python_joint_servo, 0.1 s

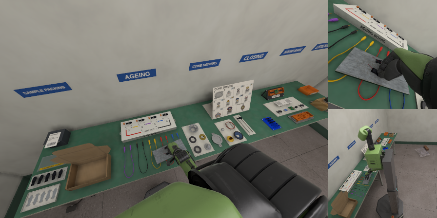R joints -23 6 97 -37 15, 338 -193 30, 2 7 -100, 99 -17 1, 0, tips 15 42 124, 23 49 125, 6 48 124, -10 40 63. Torso joints 907. Base. Camera 115 -31 858, 57 -28 -77, -44 -90 0
arm.servo_j([-0.399, 0.101, 1.693, -0.642, 0.266])
arm.gripper.move(0.000)
arm.move_thumb(0.015, 0.042, 0.124)
arm.move_index(0.023, 0.049, 0.125)
arm.move_middle(0.006, 0.048, 0.124)
arm.move_ring(-0.010, 0.040, 0.063)
torso.move(0.907)
base.move(0.000, 0.000, 0.000)

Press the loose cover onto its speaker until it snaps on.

arm.servo_j([-0.394, 0.104, 1.667, -0.641, 0.266])
arm.move_thumb(0.016, 0.054, 0.120)
arm.move_index(0.022, 0.044, 0.123)
arm.move_middle(0.006, 0.044, 0.122)
arm.move_ring(-0.010, 0.040, 0.061)
torso.move(0.906)
